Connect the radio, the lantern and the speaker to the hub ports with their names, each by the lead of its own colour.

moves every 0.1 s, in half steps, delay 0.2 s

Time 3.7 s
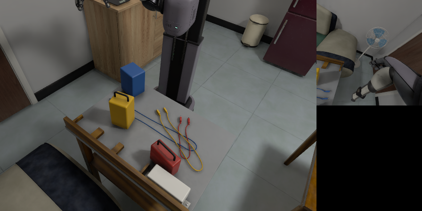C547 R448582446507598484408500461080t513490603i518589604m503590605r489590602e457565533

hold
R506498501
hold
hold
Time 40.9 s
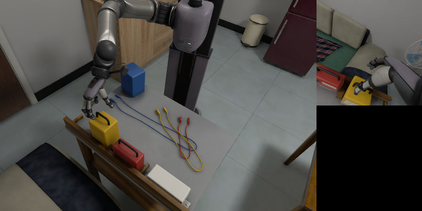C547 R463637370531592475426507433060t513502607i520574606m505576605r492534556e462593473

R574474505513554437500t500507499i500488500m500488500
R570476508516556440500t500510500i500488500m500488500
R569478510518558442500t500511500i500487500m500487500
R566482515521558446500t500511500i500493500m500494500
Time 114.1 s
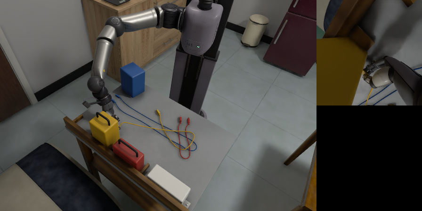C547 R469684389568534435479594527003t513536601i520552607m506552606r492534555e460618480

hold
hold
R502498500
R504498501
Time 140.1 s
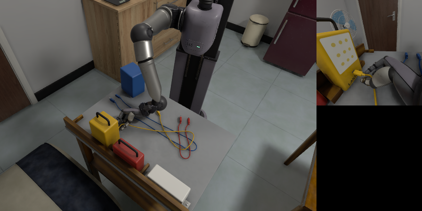C547 R472687391453550427416500554003t512528605i513551606m505537562r491534555e491608449

hold
hold
hold
hold
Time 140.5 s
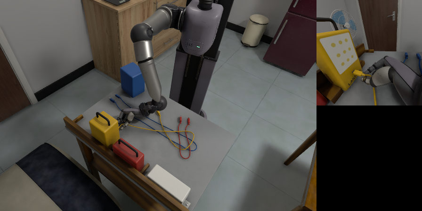C547 R472687391453550427416500554000t512530605i513549606m505537562r491534555e491608449

hold
hold
R500498500
R500498498
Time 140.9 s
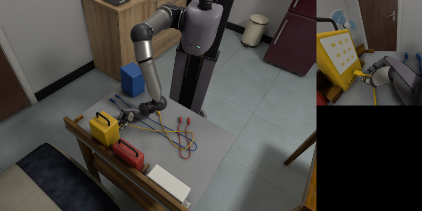C547 R471687391453550427416500554001t512530605i513549606m505537562r491534555e491608449

R497498496
R497498496
R497496496
R500496498500502500500
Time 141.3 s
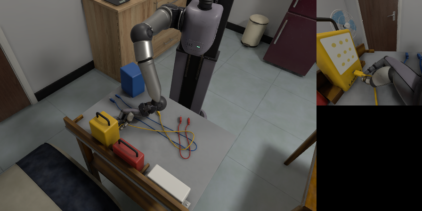C547 R471687391453550427416500554001t512530605i513549606m505537562r491534555e491608449

R500494498
R502494498500504500500
R502494498
R502494498500504502500t501500499
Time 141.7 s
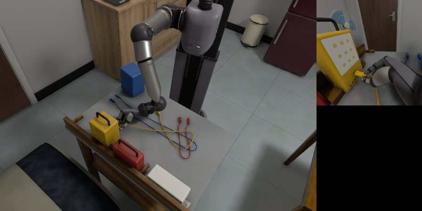C547 R471687390453550428417500555001t512530605i513549606m505537562r491534555e491608449

hold
Ri500499499
hold
hold
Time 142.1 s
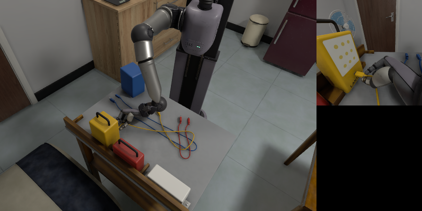C547 R471686390451550429418500557001t512529604i513549606m505537562r491534555e492608448

Ri500498500
Rt501507498i501493498m500500499r500500499
Rm500500498r500500498
R502496498m500500497
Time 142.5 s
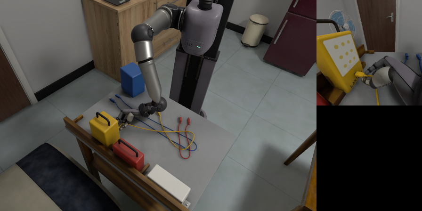C547 R471686390451550429418500557001t512529604i513548605m505537562r491534555e492608448

Rr500500498
R501496496m500500498
R499496496
R499496494r500500499
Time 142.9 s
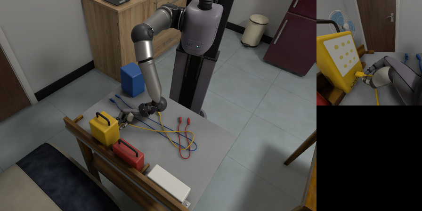C547 R471686390451550429418500557000t512531604i514547605m505537559r491534553e492608448

Rm500500499
R497498492
hold
hold
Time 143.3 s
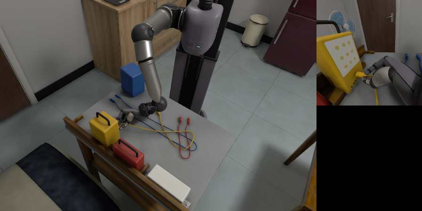C547 R471685390451550429418499557000t512531604i513547605m505537558r491534551e492608448

Rt502506498i501493497m500500499r500500499
Rt502508498i501492497r500501499
Rt503509498i502491497m500500498r500501498
Rt503510497i502490497
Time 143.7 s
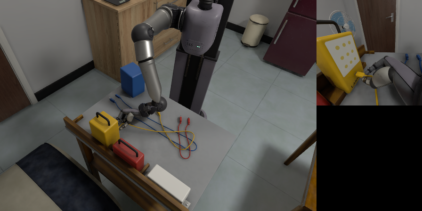C547 R471685390451550429418500557000t511530604i514547605m506537557r491534551e492608448

Rt503511496i502489496
R497498492t503512496i502487495m500500499
Rt503511496i502488495m500500498r500500499
R496496490t502505499i501494498m500500499
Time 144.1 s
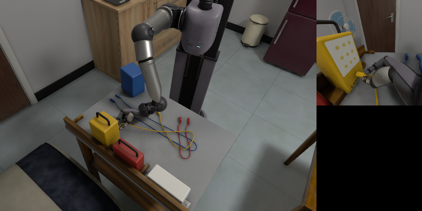C547 R471685390451550429418500557000t511531604i514547605m506537556r491535549e492608448

R496496489
R496496487t502507498i501493498
Rt502506498i501494498m500500501r500500501
R494498489t502507498i501492498
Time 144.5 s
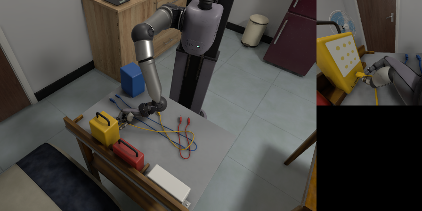C547 R471685390451550429418499557000t511530604i514547605m506537555r491535548e492608448

Rm500500499r500500499
Rr500501499
Rt504506499i501493498
Rt504504499i501495498
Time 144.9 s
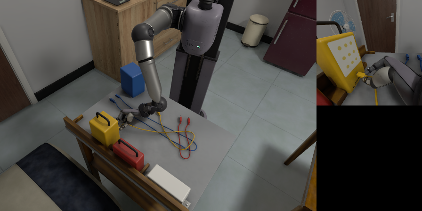C547 R471685389451550429418500557000t509531604i513548606m506537555r491535548e492608448

Rt504503500m500500502r500499501
Ri501496499m500500503r500499502
Rt504502500i501497499m500499503r500499503
R497500496t504504499m500499503
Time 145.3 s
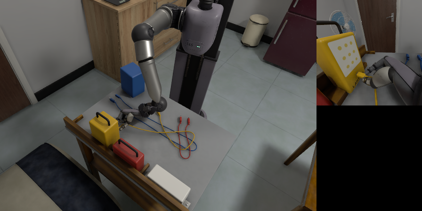C547 R471685389451550429418500557001t509529604i513548605m506537555r491535549e492608448

R498500498t504503499i500497499r500499502
R500500502t504503500
R500498502t504506499i501494498
Rt503508498i501492497m500501499r500501499
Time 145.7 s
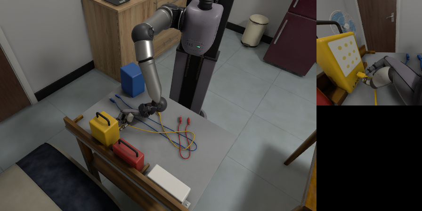C547 R471685389451550429418500557000t509529604i513548605m506536558r491534552e492608448

Rt503508498i501493498m500500498r500501498
Rt503506499i501495499m500500498
hold
Rt503504499i500496499
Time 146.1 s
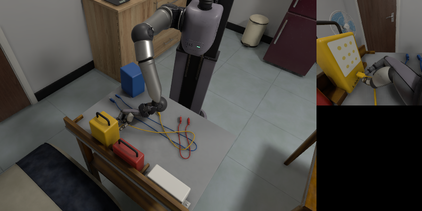C547 R471685389451550429418500557000t510529604i513548605m506537557r491535550e492608448

Ri500496499r500500501
Rt503503499i500498499m500500502r500499502
Rt503500500i500501500m500500504r500499504
Rt503498500i500504500r500499504
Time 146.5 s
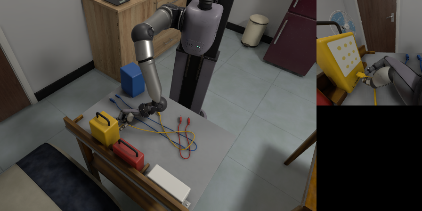C547 R471685389451550429418500557001t510529604i513548606m506536557r491535551e492608448

Rm499500504r500500503
Rt503498500m499500502
Rt503499500m500500502r500500501
hold
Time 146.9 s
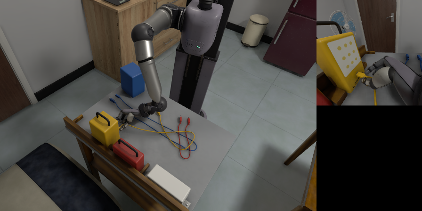C547 R471685389451550429418500557004t511527604i513551606m505536561r491534555e492608448

hold
Rt500501500
Rt499501500
hold
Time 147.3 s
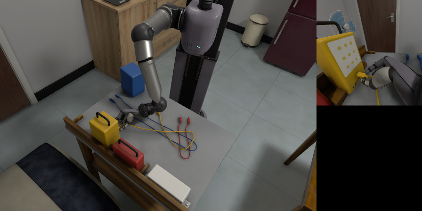C547 R471685389451550429418500557006t513526604i513552606m505536563r491534556e492608448

hold
hold
R502500502496500499500
R503500504491502497500
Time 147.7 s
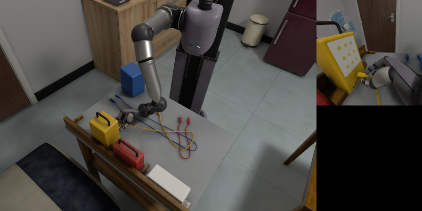C547 R471685389451550429418500557005t513526604i513552606m505536563r491534556e492608448

R505502505487502498500
R505502507486504498500
R505502507484504499500
R505502507483504497500
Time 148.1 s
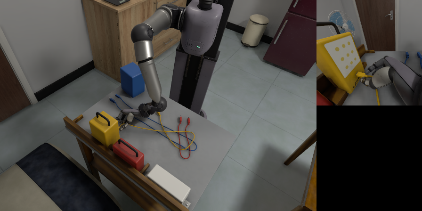C547 R471685389451547427418503557005t513527604i513552606m505536563r491534556e492608448

R505502505483504497500
R505502505483504497500
R505502505486504498500
R505502505487502498500
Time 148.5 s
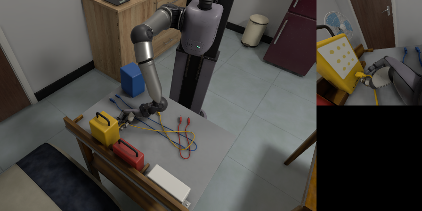C547 R471686390450541424420510559005t513527604i513552606m505536563r491534556e491609448

hold
hold
R502498502498500500500
hold
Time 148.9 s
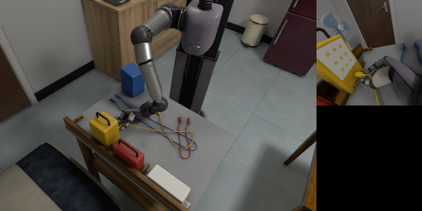C547 R472686391449536422421515559005t513527604i513552606m505536563r491534556e491610448

hold
hold
Rt500504499i500495499
Rt501515495i502484494m500500498r500500498
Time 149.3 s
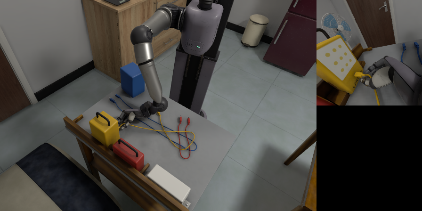C547 R472686391449536422421515559005t513527604i513552606m505536563r491534556e491610448

Rt501505499i501494499m500500499r500500499
Rt502514495i503486494m500500498r500500498
Rt503524488i505477487m500500497r500500498
Rt503523489i503478488r500500498
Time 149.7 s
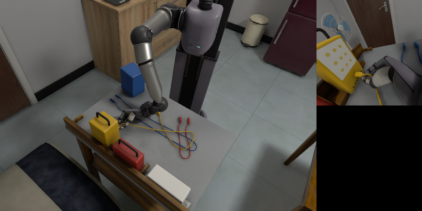C547 R472686391449536422421515559000t513531603i514546604m506536562r491534554e491610448

Rt502519491i501481490m500500497r500500498
Rt504505498i501494497m500500497r500500498
Rt504498502i499502502r500500498
Rt504494503i498506503m500500497r500500498
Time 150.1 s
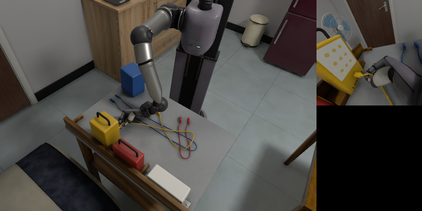C547 R472686391449536422421515559000t509539600i515538602m506537558r492534552e491610448

Rt505496502i499504501r500501498
Rt505493503i498507502m500500506r500500505
Rt503496502m500500504r500499505
Ri499504501r500500505
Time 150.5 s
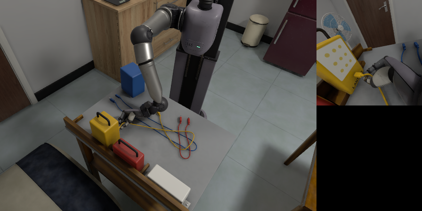C547 R472686391449536422421515559000t510533603i514544604m506537555r491534549e491610448

Rm500500502r500500502
hold
hold
R502496500m500500501
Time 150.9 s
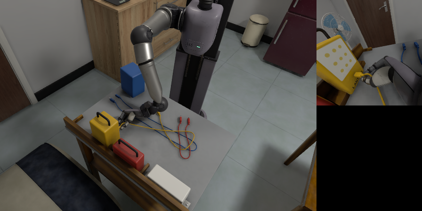C547 R472686391449536422421515559000t512530605i513548605m506536561r492534555e491610448

hold
R500494500
R500494500
R500494500
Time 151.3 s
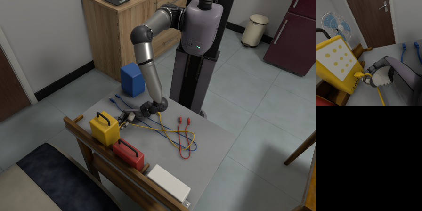C547 R472686391449536422421515559000t512530605i513549605m506536562r492534555e491610448

hold
Rt501500499
hold
Rt501501499
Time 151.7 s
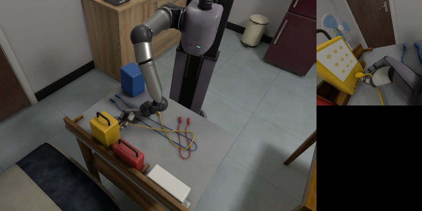C547 R472685390449536422421515559000t512530605i513549605m506536562r492534555e491610449

hold
hold
R502496502
hold
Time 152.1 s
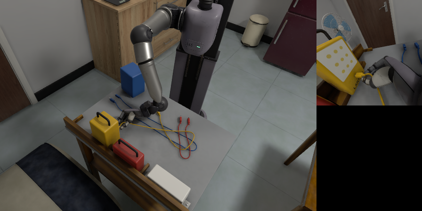C547 R472685390449536422421515559000t513530604i513549605m506536562r492534555e491610449

R502494500t500501500
R500496498
hold
R500498498t500501501
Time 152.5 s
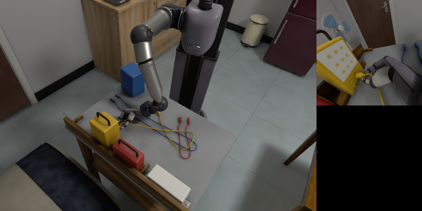C547 R472685390449536422421515559000t513530604i513549605m506536562r492534555e491610449

hold
hold
Rt501500500
hold
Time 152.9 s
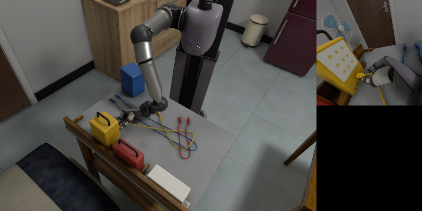C547 R472685390449536422421515559000t512530605i513549605m506536562r492534555e491610449

hold
Rt501502499i501498500
Rt500504499i500498500
Rt501508498i501494498m500500499r500500499
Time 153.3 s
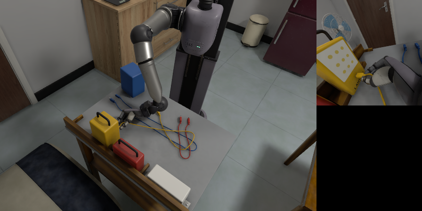C547 R472685390449536422421515559000t513530605i513549605m506536562r492534555e491610449

Ri501493497m500500498r500500498
Rt501508497i501492497m500500497r500500497
Rt501509497i501492497
Rt501510497i501491497m500500497r500500498
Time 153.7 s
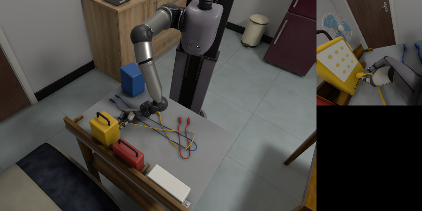C547 R472685390449536422421515559000t513533604i514547605m506537561r492534554e491610449

Rt501510497r500500498
Rt501511496i502489496m500500497r500500498
R500498498t501512496r500500498
Rt501510497i501491497m500500497r500500498
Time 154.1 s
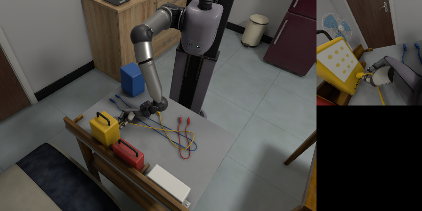C547 R472685390449536422421515559000t513533604i514547605m506537557r492534551e491610449

R499500496t501508498i501493498r500501498
R499502496t501506498i501494498m500501498
Rt501505499i501495499m500501500r500501500
R499502496t501504499i501496499m500500502
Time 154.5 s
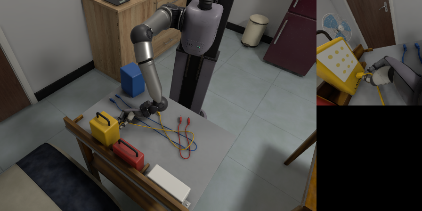C547 R472685390449536422421515559000t512534605i513547605m506537554r492534549e491610449

R499502494t500503499i500497499m500499503r500500502
Ri500497499m500499503r500500502
Rm500500503r500500503
Ri500498500
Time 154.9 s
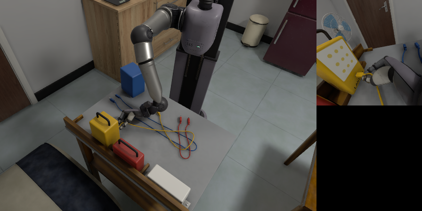C547 R472685390449536422421515559000t512533605i513547605m506537556r492535550e491610448

Rt500503500m500500502r500499502
Rr500499502
Rm500500502
R497500494
